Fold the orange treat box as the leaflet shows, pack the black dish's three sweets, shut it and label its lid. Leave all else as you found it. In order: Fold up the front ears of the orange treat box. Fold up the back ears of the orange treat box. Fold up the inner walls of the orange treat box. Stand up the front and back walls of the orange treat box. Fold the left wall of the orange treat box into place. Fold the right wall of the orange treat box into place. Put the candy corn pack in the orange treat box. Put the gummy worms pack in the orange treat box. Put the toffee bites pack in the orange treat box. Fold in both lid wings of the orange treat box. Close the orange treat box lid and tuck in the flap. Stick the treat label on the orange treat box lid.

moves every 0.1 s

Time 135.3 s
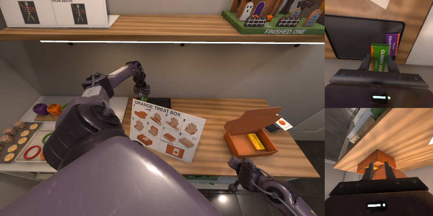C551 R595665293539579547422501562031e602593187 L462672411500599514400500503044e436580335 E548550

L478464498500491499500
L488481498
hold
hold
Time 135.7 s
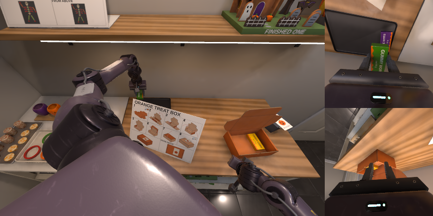C551 R595665293539579547422501562031e602593188 L457662412500599514400500495044e430576335 E548550

L501499498
B501499500
B503495500
B507489500
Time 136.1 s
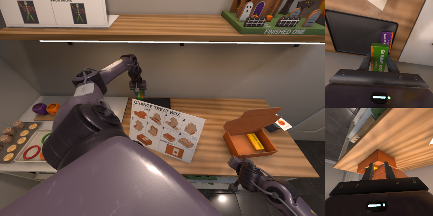C551 R595665293539579547422501562031e602593187 L457663411500599514400501495044e431576334 E548550

B512482500
B516475500
B520469500
B523464500
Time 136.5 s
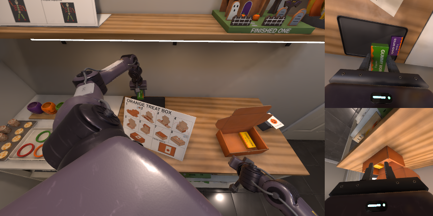C551 R596665293539579547422501562031e600593188 L458662411500599514400500495044e429576335 E548550

B526459500
B529455500
B531452500
B533448500
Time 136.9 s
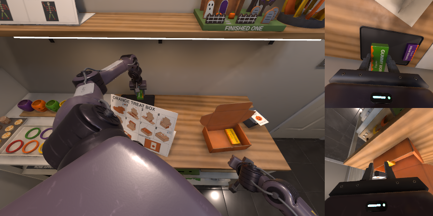C551 R595665293539579547422501562031e599593188 L457662411500599514400500495044e427576335 E548550

B535445499
B537442499
B538441500
B539440500
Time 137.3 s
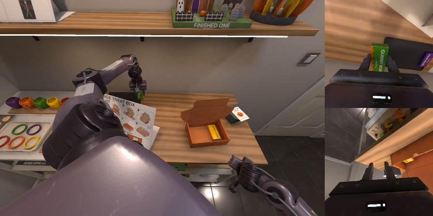C551 R595665293539579547422501562031e598593188 L457662411500599514400500495044e426576336 E548550

B538441500
B538441500
B537443500
B536445499
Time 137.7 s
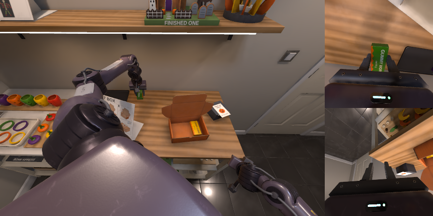C551 R595665293539579547422501562031e598593189 L456662411500599514400500495044e426576336 E548550

B533447499
B531450500
B529455500
B527459500
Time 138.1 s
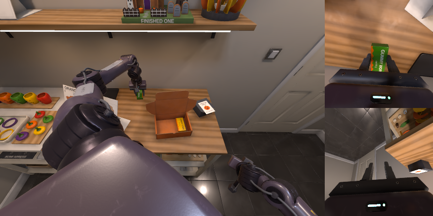C551 R594665293538579547422501562031e598593189 L456662412499599514400500495044e426576336 E548550

B524464500
B520469500
B516475500
B512481500
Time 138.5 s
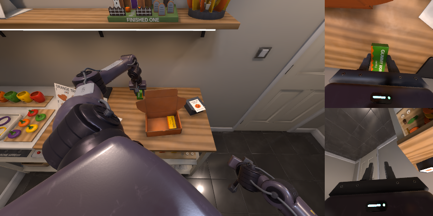C551 R594665293538579547422501562031e599593188 L456662411499599514400500495044e428576335 E548550

B508487500
B504494500
hold
hold
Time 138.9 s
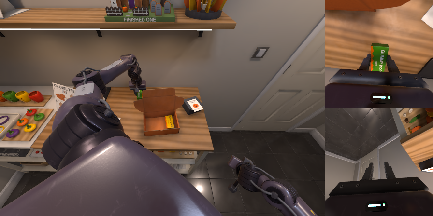C551 R594665293539579547422501562031e601593188 L456662412500599514400500495044e429575335 E548550

hold
hold
hold
hold
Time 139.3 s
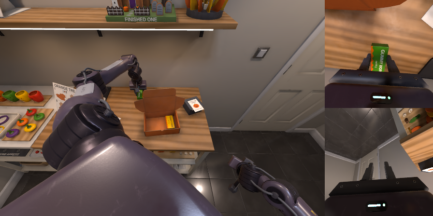C551 R595665293539579547422501562031e602593187 L457662411500599514400500495044e430576335 E548550

hold
hold
hold
L498495496500501500500
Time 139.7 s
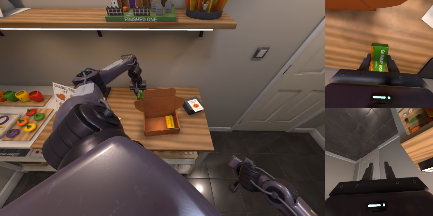C551 R595665293539579547422501562031e602593187 L457662411500599514400500496044e430576335 E548550

L493479489502508500500
L487462482503515499500
L484453477503518499500
L486453476503519499500e478422488
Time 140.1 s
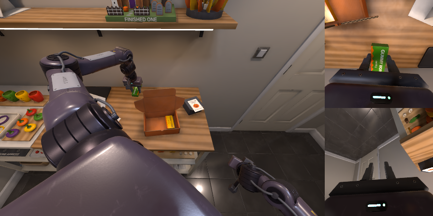C551 R595665293539579547422501562031e602593187 L452647405504598518402501517044e418558330 E548550

L487454475503519499500e488420483
L486455475503519499500
L487460472502519499500
L489468467502519499500
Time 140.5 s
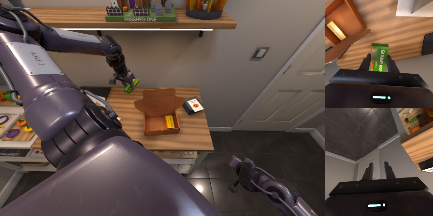C551 R595665293539579547422501562031e601593188 L446629394510598520411500545044e412527320 E548550

L495481458501518500500
L501494450500517500500
L507504446500517500500
L511508446500516500500
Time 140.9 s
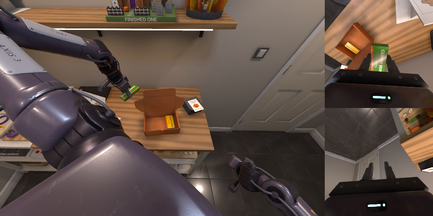C551 R595665293539579547422501562031e602593188 L447628373515597517426500567044e409515307 E548550

L517513454
L525518465499500500500
L533523477498491500500
L538526486498485500500
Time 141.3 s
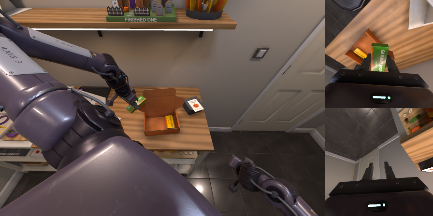C551 R595665294539579547422501562031e602593189 L459637360514598516423501563044e408517308 E548550

L541527489498482501500
L542527490498481501500
L542526490499481500500
L542526490499481500500
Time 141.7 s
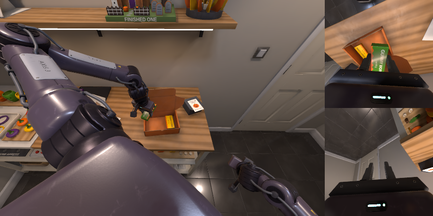C551 R595665293539579547422501562031e601593188 L475648356509598516409501542044e411536323 E548550

L540527491499481501500
L539528493498481501500
L532528500498481500500
L523528507499481500500
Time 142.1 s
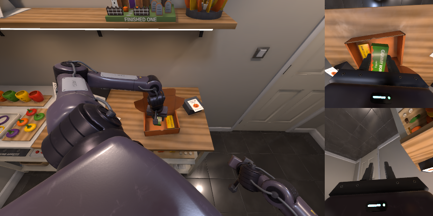C551 R595665293539579547422501562031e601593188 L492662355503599515401501511044e420565332 E548550

L513529514499481501500
L506527518499482501500
L501517512499489500500
L500505504500496500500
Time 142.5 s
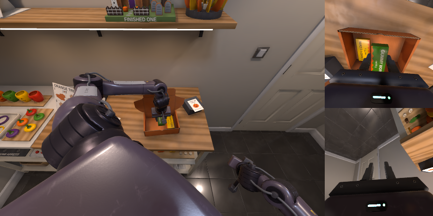C551 R594665293539579547422501562031e601593188 L495672361498599513401500489044e428578333 E548550

L500499499
hold
L500500498
L500515500
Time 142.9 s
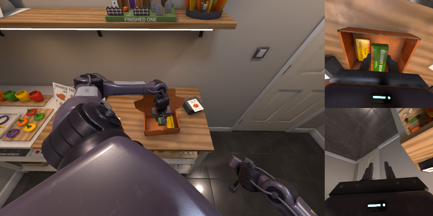C551 R595665293539579547422501562031e601593188 L495673361498599514401500489044e429578333 E548550

L500533501
L500541501
L500540501
L500529500
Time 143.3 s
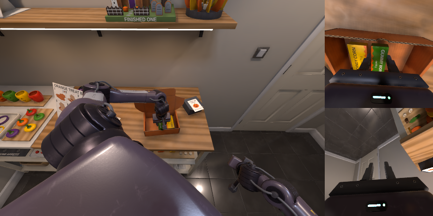C551 R595665293539579547422501562031e601593188 L495690362498599513401500489044e432586331 E548550

L500518498501500499510
L500507499501500499508
L500501499
hold
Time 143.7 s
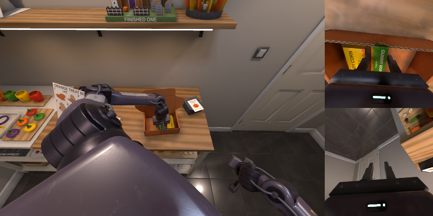C551 R595665293539579547422501562031e601593188 L495693362499599514401500489052e433588331 E548550

hold
hold
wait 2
L499477497
L499455496
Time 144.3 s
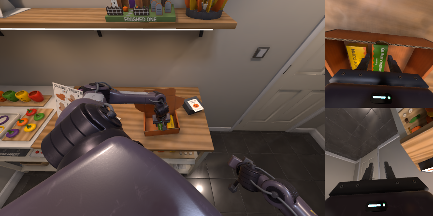C551 R595665293539579547422501562031e601593188 L495690362499599514401501489052e432586331 E548550

R500499498 L499446497
L498447497500501500514
L491453498500505500500
L483460498501509500500
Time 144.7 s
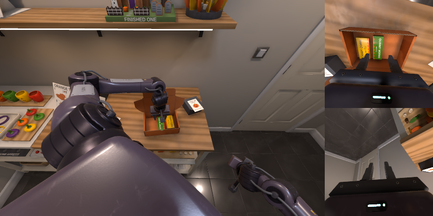C551 R595665293539579547422501562031e601593188 L493666361500599515400501494063e426575333 E548550

L476467498501513500500
L471472498501517500500
L469475498502518500500
L469475498502518500500
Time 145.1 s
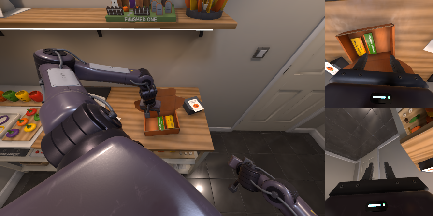C551 R595665293539579547422501562031e602593188 L480654361504599517402501519066e416554330 E548550

L469475498501519499500e485445481
L469475498501519499500e489448478
L469475499502518499500
L469476498502518500500
